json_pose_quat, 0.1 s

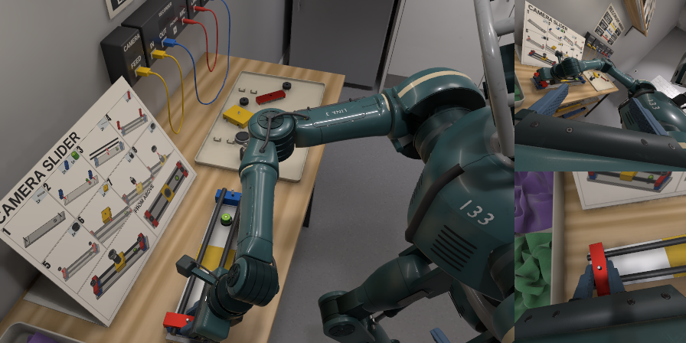R 544 28 49, 51 -18 -84, -32 -95 0, 23. L 308 243 307, 19 -97 -13, -88 -22 42, 110. Base. Camera 482 395 792, -11 -69 -71, -99 15 0
{"right": {"position": [0.544, 0.028, 0.049], "rotation": [0.048, 0.946, -0.156, 0.279], "gripper": 0.023}, "left": {"position": [0.308, 0.243, 0.307], "rotation": [0.522, 0.668, -0.341, 0.406], "gripper": 0.110}, "base": [0.000, 0.000, 0.000]}

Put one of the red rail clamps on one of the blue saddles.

{"right": {"position": [0.539, 0.027, 0.044], "rotation": [0.052, 0.948, -0.155, 0.273], "gripper": 0.000}, "left": {"position": [0.307, 0.243, 0.307]}, "base": [0.000, 0.000, -0.001]}
